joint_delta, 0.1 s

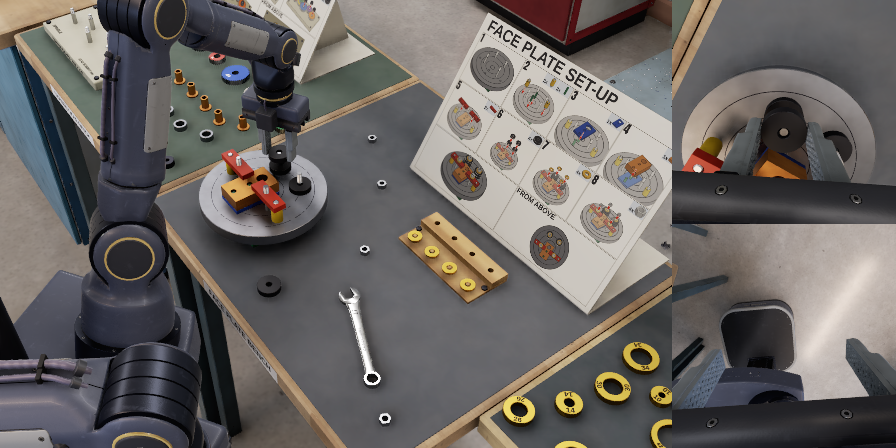R joints -5 8 16 86 -21 94 21, 398 -198 310, 0 0 -100, 0 -100 0, 110. L joints 34 3 -45 105 -2 53 9, 131 571 100, 0 0 -100, 100 -6 0, 40. Torso joints 508. Base. Camera 650 -456 1046, -26 66 -70, 93 36 -1

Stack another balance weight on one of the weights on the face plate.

L504509499503510490491491 B500500500
